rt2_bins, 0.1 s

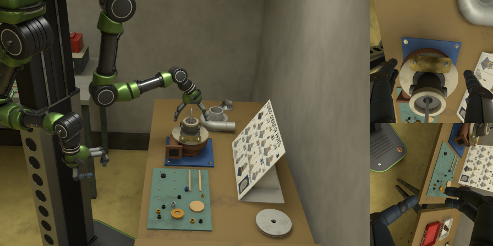R 246 -136 221, 31 56 -77, 40 66 64, 46, tips 0 -32 130, 12 31 131, -12 31 131. L 294 473 151, 0 1 -100, 87 49 1, 126, tips 0 75 145, 12 -74 147, -12 -74 146. Base. Camera 1082 -1030 1184, -41 74 -53, 86 50 4

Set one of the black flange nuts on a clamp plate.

0 128 128 128 128 128 128 161 128 128 128 128 128 128 128 128 128 128 127 135 128 128 123 0 128 125 128 128 131 128 128 131 128 128 128 128
